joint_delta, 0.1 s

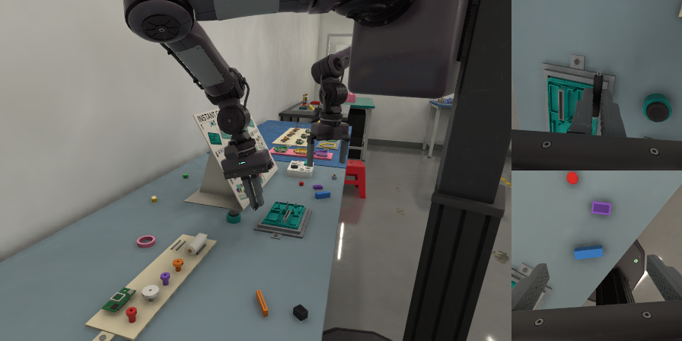R joints 83 50 -115 132 -69 -24 19, 279 -173 116, 0 0 -100, -52 -86 0, 110. L joints 80 45 -114 112 -65 -1 84, 305 160 79, -28 -10 -96, 90 33 -29, 8. Torso joints 778. Base. Camera -124 741 391, 57 -76 -31, -80 -61 3

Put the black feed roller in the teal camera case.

L470444523491500520546492 B500500500
